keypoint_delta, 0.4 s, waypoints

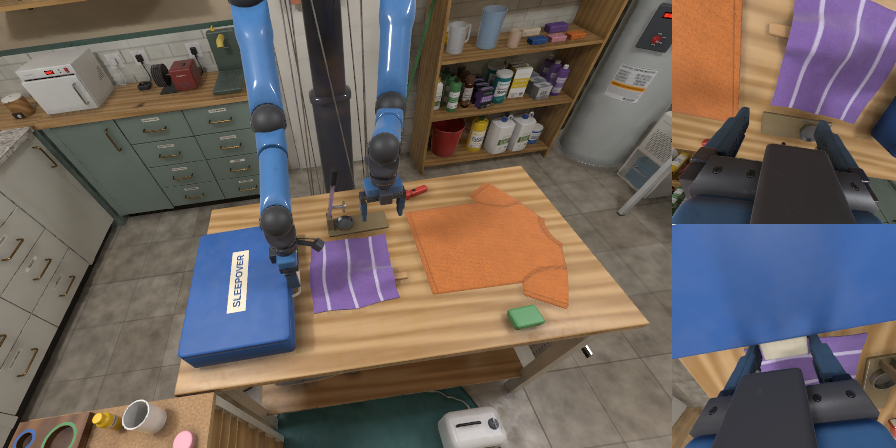R -184 751 474, 0 100 0, -13 0 99, 68. L 77 666 610, 0 100 0, -99 0 -14, 94. Base. Camera 837, -6 75 65, 100 8 0

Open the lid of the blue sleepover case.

R500501501498499507500500492 L500500500 B500500500
